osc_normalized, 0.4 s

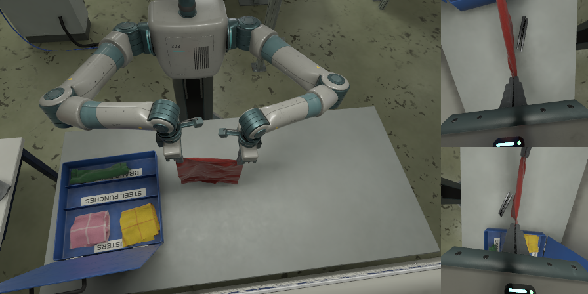R 584 -71 1192, 2 5 -100, 100 1 2, 2. L 585 149 1124, 1 -5 -100, -100 0 -1, 2. Base. Camera 980 -5 2045, -45 8 -89, 11 99 4

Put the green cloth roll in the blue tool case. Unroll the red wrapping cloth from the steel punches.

[0.125, 0.001, -0.196, -0.003, -0.078, 0.001, 1.00, 0.124, -0.001, -0.200, 0.000, -0.074, 0.001, 1.00, 0.000, 0.000, 0.000]
